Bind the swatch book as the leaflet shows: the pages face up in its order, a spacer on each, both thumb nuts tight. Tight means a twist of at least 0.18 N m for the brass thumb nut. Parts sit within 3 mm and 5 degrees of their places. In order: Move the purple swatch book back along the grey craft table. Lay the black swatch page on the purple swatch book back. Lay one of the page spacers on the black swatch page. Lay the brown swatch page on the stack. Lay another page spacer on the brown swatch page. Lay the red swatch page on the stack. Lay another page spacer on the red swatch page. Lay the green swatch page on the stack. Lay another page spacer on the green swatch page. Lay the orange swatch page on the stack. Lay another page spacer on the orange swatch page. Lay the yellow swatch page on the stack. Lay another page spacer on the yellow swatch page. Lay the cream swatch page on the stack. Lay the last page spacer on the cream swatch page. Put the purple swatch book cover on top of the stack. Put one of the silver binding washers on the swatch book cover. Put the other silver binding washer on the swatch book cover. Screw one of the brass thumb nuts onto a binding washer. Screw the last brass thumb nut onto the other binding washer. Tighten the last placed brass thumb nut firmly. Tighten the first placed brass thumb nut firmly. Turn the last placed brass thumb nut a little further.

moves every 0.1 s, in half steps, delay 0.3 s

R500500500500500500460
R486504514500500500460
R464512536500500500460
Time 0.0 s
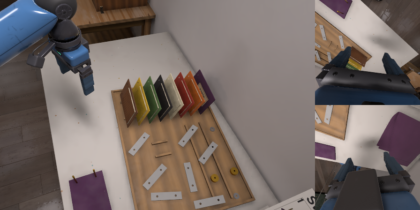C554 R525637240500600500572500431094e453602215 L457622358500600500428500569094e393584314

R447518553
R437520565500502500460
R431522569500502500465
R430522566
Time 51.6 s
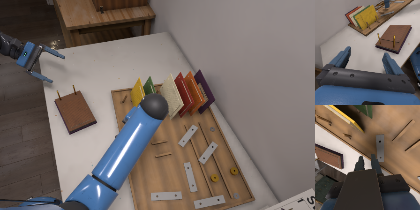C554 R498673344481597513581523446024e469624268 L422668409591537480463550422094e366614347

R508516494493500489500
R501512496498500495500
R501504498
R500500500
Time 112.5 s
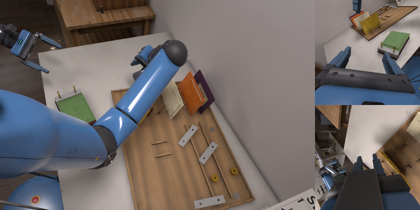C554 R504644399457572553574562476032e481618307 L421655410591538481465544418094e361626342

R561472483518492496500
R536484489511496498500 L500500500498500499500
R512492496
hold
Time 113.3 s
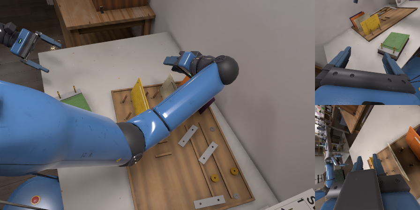C554 R526633393451559565576565499032e492614307 L422654410591537481465544417094e362626342

R500510500e500510500 L500508500e500510500
R500526500e500526500 L500524500e501526498
R500540500e500538500 L500540500e501538498
R500548500e500542500 L500548500e500542500
R500550500e498542499 L500550500e500542500
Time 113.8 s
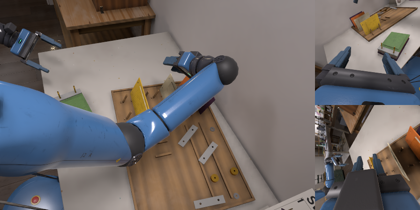C554 R526635393451559565576565499032e492616307 L422656410591537481465544417094e362629342

R500544500e500540500 L500544500e500540500
R500538500e500540500 L500540500e500540500
R501534498e500540500 L500534500e501540498
R501524498e502538501 L500524500e499540497
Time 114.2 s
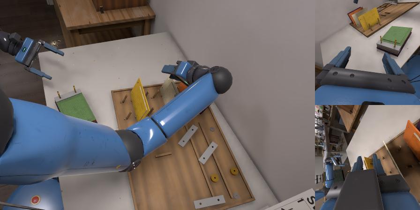C554 R526646393451559565576565499032e492626307 L422667410591537481465544417094e362638342

R500508500
hold
hold
hold
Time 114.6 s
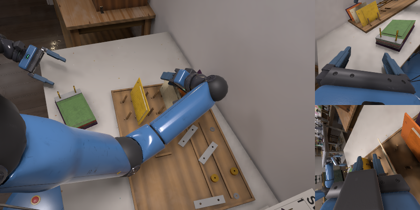C554 R526653393451559565576565499032e492633307 L422673410591538481465543417094e362646342

hold
R526494492508498496492
R555488483515496493500
R574488477520496490500
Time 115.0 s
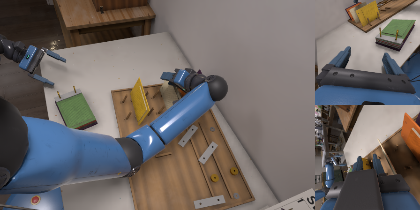C554 R526652393451559565576565499032e492633307 L422673410591537481465544417094e362645342

R582494472521496488500
R584496466522498485500
R584500462522500480500
R581504463522500480500 L498500499
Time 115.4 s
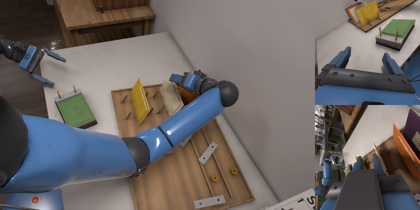C554 R538651390453553570580560509027e500629306 L422673410591537481465544417094e362645342

R576502470524502481500
R562504480524502481500
R544508490521500484500
R517518500512500491500
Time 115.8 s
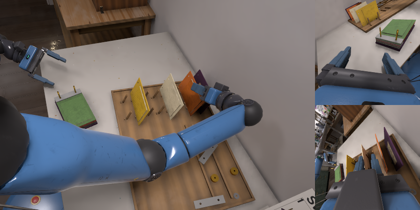C554 R557651382459546579587546519024e509624302 L421673410591537481465544417094e362645342

R495526507503500497500
R491518507
hold
hold
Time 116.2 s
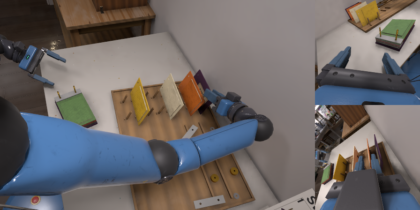C554 R564654380463539584591535524024e512622301 L422673410591538481465544417094e362645342

hold
R491518507
R481538517
R476546519
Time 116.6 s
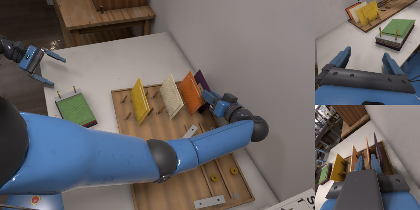C554 R564655381463540584591534524024e512622301 L422673410591537481465544417094e362645342

R476546519
R479540516
R485530514500500500500
R491518507
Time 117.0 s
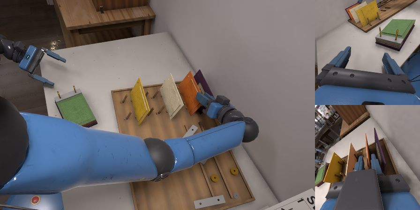C554 R559665385463540584591535524024e510623303 L422673410591537481465544417094e362645342

hold
hold
hold
R500498500500500500476
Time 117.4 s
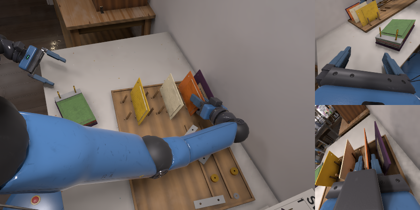C554 R557669386463539584591535524024e509623304 L422673410591537481465544417094e362645342

hold
hold
hold
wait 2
R504484499
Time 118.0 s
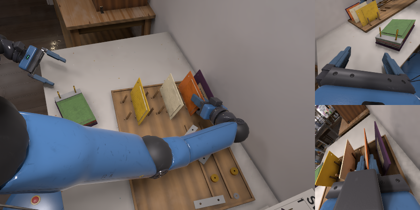C554 R557669387463539584591535524011e509623304 L422673410591537481465544417094e362645342

R512456502
R516432503
R514418503
R508418503503500503500
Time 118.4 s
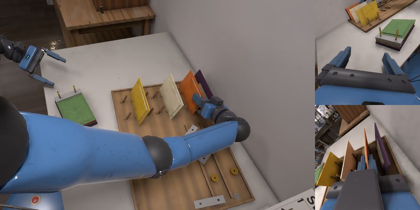C554 R558665387463540584591535524011e509623304 L422673410591537481465544417094e362645342

R499426504503500510500
R479442505507498517500
R454462505510496525500
R431476503512496532500
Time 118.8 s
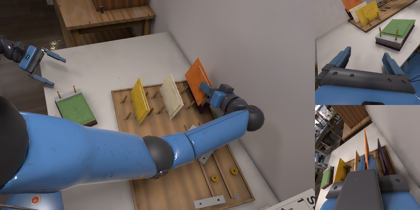C554 R560647387462538584590537524011e510623304 L422673410591537481465544417094e362645342

R416478502514494533500
R411482500515492531500
R408490495515490531500
R412496492515486529500
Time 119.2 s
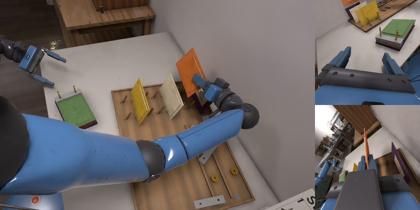C554 R546641388453522586579553530011e502629302 L422673410591538481465544417094e362645342

R417500490515484529500
R420506487512482527500
R422512485510480527500
R422516485506478525500
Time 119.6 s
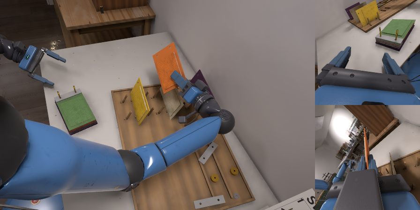C554 R526639387442501582562565543011e491636299 L421673410591537481465544417094e362645342

R421524483500478525500
R428526483495480521500
R443522486495484515500
R465514492495490507500
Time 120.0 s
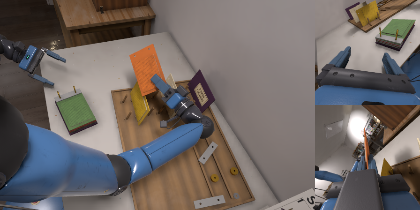C554 R509643384432485572540574554011e483639297 L422673410591537481465544417094e362645342

R486506497
hold
hold
B498497500
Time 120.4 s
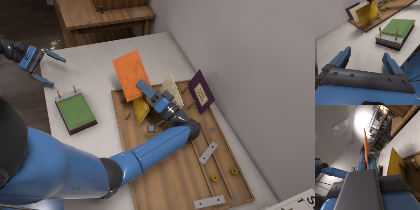C554 R500647382427483567531578554011e480641296 L421673410591537481465544417094e362645342

B493490501
B487483502
R503498492 B486481501
B490487500
hold
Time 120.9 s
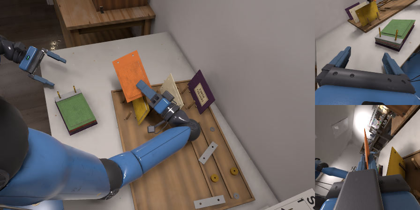C554 R501647380427483566531579554011e482641292 L422674408591537481465543417094e363645337

hold
hold
hold
hold
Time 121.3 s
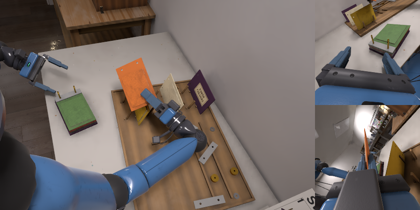C554 R505647372427482566530578554011e484641288 L426672400591538482465544417094e365645333

hold
hold
hold
hold
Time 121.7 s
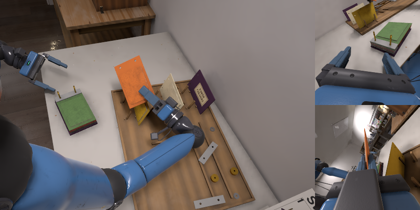C554 R504647374427483566531578554011e484641289 L425673402591537481465544417094e365645334

hold
R501496498 L501496498
R501484496e500486500 L501484498e500486500
R501468498e500468500 L501468498e500468500
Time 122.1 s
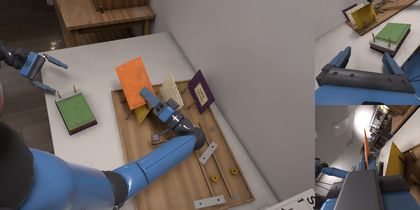C554 R504647374427483566531578554011e484641288 L425673402591537481465544417094e365645333

R500454500e500458500 L500454500e500458500
R497448501e498460499 L498448499e501458498
R498452499e498460499 L498454499e500460500
R500458500e500460500 L500458500e500460500
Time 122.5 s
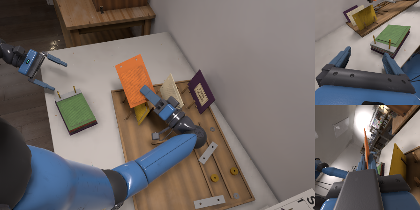C554 R504642374427483566531578554011e484635288 L425668402591538481465544417094e365639333

R500460500e500460500 L500460500e500460500
R500466500e502460501 L500466500e500460500
R501478498e502464501 L500478500e500464500
R500492500 L500492500
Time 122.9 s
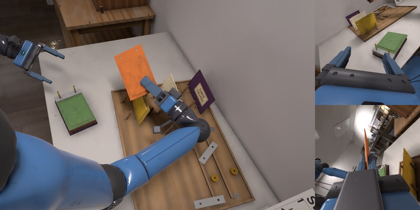C554 R504631374427483566531578554011e483626288 L425658402591537481465544417094e365630333

hold
hold
hold
hold
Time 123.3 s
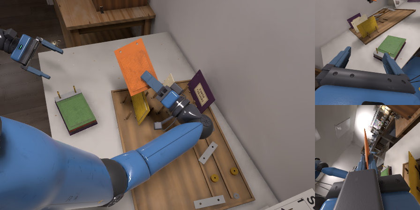C554 R504628374427483566531578554011e484621289 L425654402591537481465544417094e365626334

R471518492494496504500 L499506502
R440538485488492511500 L496512505503502499500
R421548483485490514500 L494518511
R412552484483488513500 L493526514503502499500
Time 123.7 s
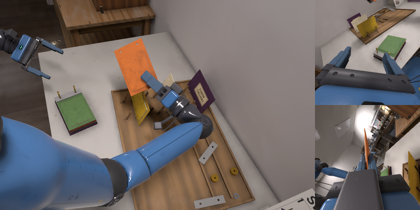C554 R502630373427483566529580553011e482622288 L425655402591537481465544417094e365626334

R409552483479488512500 L492530516504502499500
R409552483475490510500 L492530516504502499500
R409552483473490512500 L493528513504502499500
R409552483471490511500 L494524511503502499500
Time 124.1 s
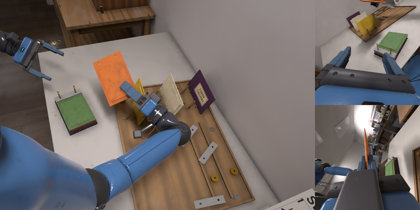C554 R485639370423484562518588545011e475624284 L424659405591537481464546419094e365626337

R416550485467492510500 L495520509503502499500
R426546487466492507500 L495516509
R440542489468492508500 L495512507502500501500
R454540492469494508500 L499508504
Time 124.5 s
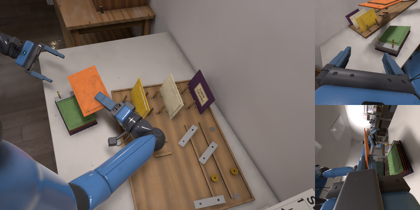C554 R465651366420491559507596525011e464626276 L422665408591536480463548420094e365625341

R472538494479496505500
R489532496489498502500
R498516499
R500504500
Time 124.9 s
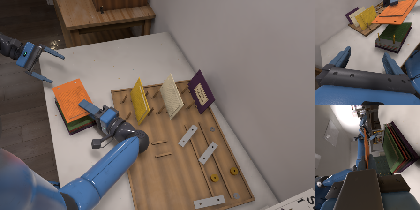C554 R452662364417500556501600501011e460627272 L422668409591536480463549421094e365624344

hold
hold
hold
hold
hold
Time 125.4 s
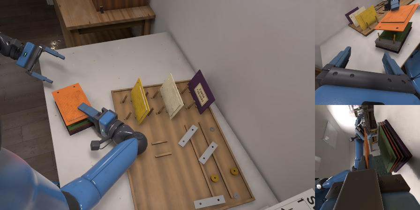C554 R452664364417501556501600499011e461627273 L422668409591537480463549421094e365624344

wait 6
R498504506
R494510511
R494510511498500499500
R494508511
R495506509
R498506506
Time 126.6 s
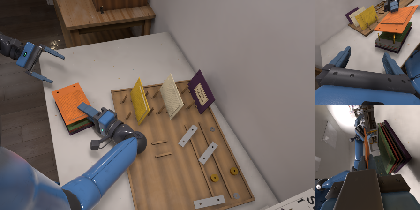C554 R451666366417501556500600498011e461627274 L422668409591537480463549421094e365624344

R499506502
R499506502
R499506502495502496500 L499500502
R499508502491502495500
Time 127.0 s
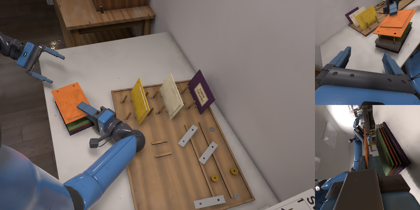C554 R450667367417501555500600498011e462627276 L422668409591537480463549421094e365624344

R500506500491500495500
R500502500
hold
hold
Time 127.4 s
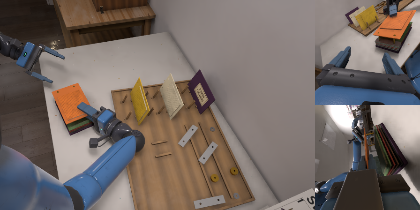C554 R450669368417505556503600495011e462627275 L422668409591537480463549421094e365624344

hold
R500504500491500495500
R499510502482500490500
R497512501482500490500
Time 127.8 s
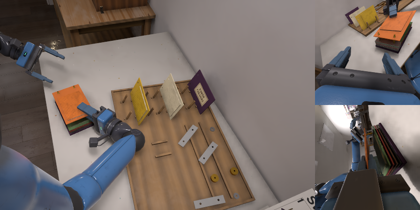C554 R450669368417506556503600494011e462627275 L422668409591537480463549421094e365624344

R499508502486500493500
hold
hold
hold
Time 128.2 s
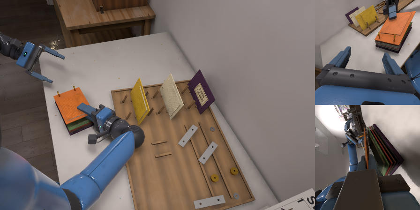C554 R450671368418518554510598482011e461627274 L422668409591537480463549421094e365624344

R500500500499500497514
hold
hold
hold
hold
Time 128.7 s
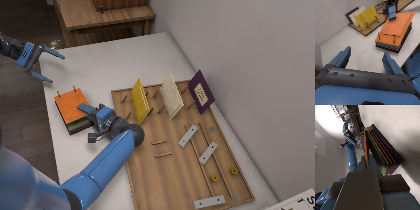C554 R450671368418520554511598481011e461627274 L422668409591537480463549421094e365624344

hold
R507500486
R519500464
R529500449
